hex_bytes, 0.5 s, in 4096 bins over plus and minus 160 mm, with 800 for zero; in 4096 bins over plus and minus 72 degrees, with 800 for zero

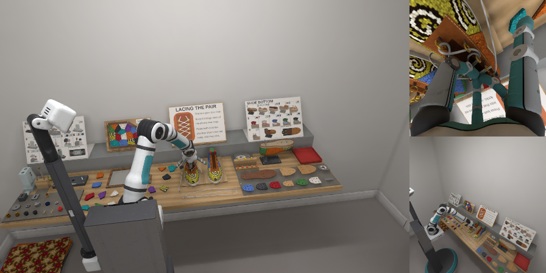R -151 1086 1449, -3 83 55, -8 -55 83, 1, tips 0 -10 132, 98 -32 141, 7 7 133, -4 3 134, -99 -32 140. Base. Camera 1203, -3 53 85, 100 5 0

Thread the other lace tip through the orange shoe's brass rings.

82D80782179588C7E7FFF800800800800800800800800800800800800800800800800800800
